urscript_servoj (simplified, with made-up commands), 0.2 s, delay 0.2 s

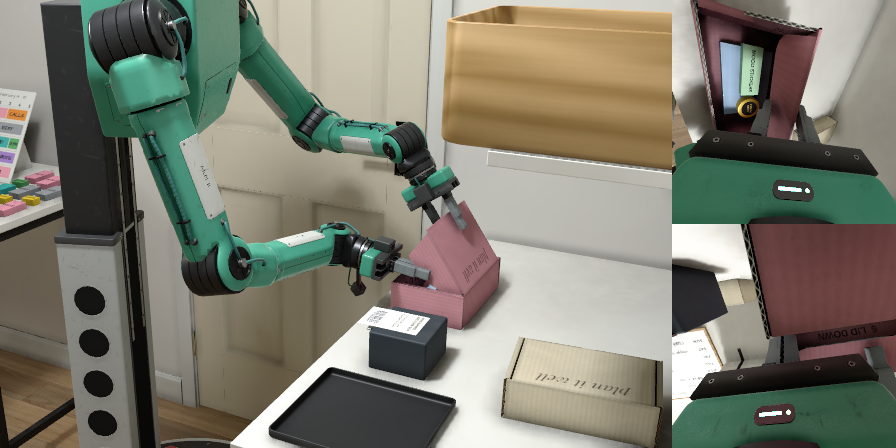R joints 17 4 -68 78 -67 -82 97, 550 2 104, 94 -32 -13, 32 95 -3, 2. L joints 30 31 -52 105 24 -69 -57, 604 114 162, 54 -21 -82, 76 -30 57, 35. Torso joints 830. Base. Camera 546 -1505 749, -11 93 -34, 99 12 1
right: servoj([0.2911, 0.0663, -1.1947, 1.3565, -1.1664, -1.4379, 1.6856])
right: rq_move(250)
left: servoj([0.5208, 0.5368, -0.9046, 1.8346, 0.4103, -1.2045, -0.9884])
left: rq_move(175)
set_torso([0.830])
set_base([0.000, 0.000, 0.0000])

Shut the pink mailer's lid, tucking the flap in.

right: servoj([0.2892, 0.0686, -1.1945, 1.3602, -1.1600, -1.4318, 1.6869])
right: rq_move(255)
left: servoj([0.5173, 0.5385, -0.9025, 1.8347, 0.4080, -1.1937, -0.9874])
left: rq_move(200)
set_base([0.000, 0.000, -0.0002])
